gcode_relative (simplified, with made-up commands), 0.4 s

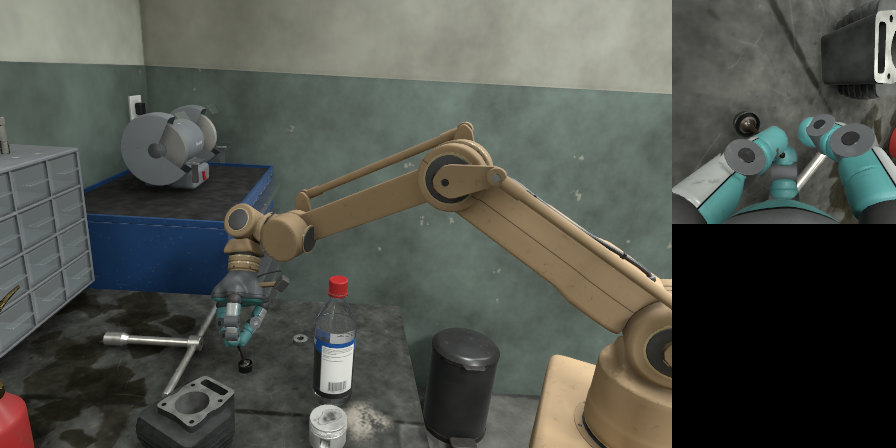R 680 144 73, -30 52 -80, 61 75 26, 11, tips 0 -9 118, 21 12 120, -14 8 121. Camera 179 714 550, 45 -84 -32, -87 -49 5

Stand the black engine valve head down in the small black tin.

G91 G1 X-12.0 Y-5.1 Z-2.3 A5.8 B-10.9 C-0.5 S0.0
